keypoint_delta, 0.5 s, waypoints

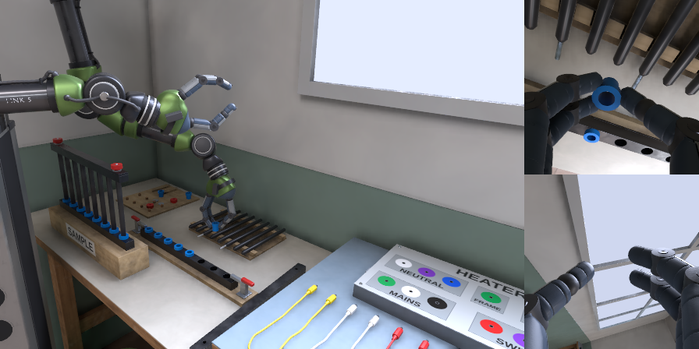R -72 118 803, 91 -25 33, -24 -97 -9, 30, tips 0 -24 146, 12 23 147, -12 23 147. L -119 532 1036, -10 99 -10, 92 6 -39, 13, tips 0 14 144, 12 -16 146, -12 -17 146. Base. Camera 619, 1 34 94, 100 -3 0

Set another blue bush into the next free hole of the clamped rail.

R500499500499502501499502501t500499500i500501500m500501500 L480504374474498504505499503t500476487i500522490m500523490 B500500500
